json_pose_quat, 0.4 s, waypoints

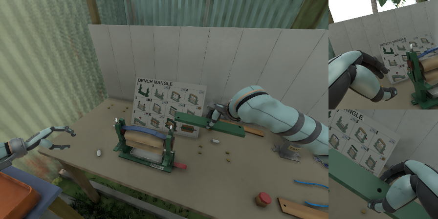R 490 -211 254, 15 32 -94, 92 -38 2, 43, tips 13 12 104, 18 68 105, 3 68 105. L 482 328 200, 22 -69 -68, -83 23 -50, 31, tips 13 -18 104, 18 -61 105, 3 -61 105. Base. Camera 133 -7 579, 81 -7 -58, -8 -100 1
{"right": {"position": [0.490, -0.211, 0.254], "rotation": [0.091, -0.817, -0.548, -0.153], "gripper": 0.043, "thumb": [0.013, 0.012, 0.104], "index": [0.018, 0.068, 0.105], "middle": [0.003, 0.068, 0.105]}, "left": {"position": [0.482, 0.328, 0.200], "rotation": [0.098, 0.487, -0.778, 0.385], "gripper": 0.031, "thumb": [0.013, -0.018, 0.104], "index": [0.018, -0.061, 0.105], "middle": [0.003, -0.061, 0.105]}, "base": [0.000, 0.000, 0.000]}

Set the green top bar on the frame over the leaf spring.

{"right": {"position": [0.511, -0.058, 0.291], "rotation": [0.094, -0.817, -0.548, -0.155], "gripper": 0.028, "thumb": [0.015, 0.036, 0.098], "index": [0.018, 0.052, 0.102], "middle": [0.004, 0.057, 0.103]}, "left": {"position": [0.482, 0.329, 0.199]}}
